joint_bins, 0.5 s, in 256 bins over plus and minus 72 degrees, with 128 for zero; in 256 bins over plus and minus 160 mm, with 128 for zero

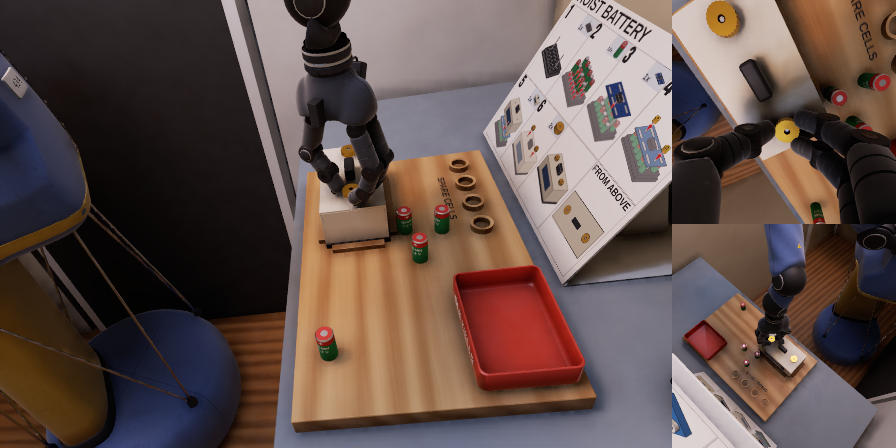R joints -11 133 -5 126 -50 23 -161, 532 -536 122, 0 0 -100, 48 -88 0, 17, tips 0 -21 176, 15 19 178, -15 18 177. Torso joints 539. Base. Camera 286 -1038 515, 30 71 -64, 86 -50 -15

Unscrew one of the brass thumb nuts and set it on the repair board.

128 127 129 127 126 128 147 51 128 124 128 128 132 128 128 132 129 128 128 128 128
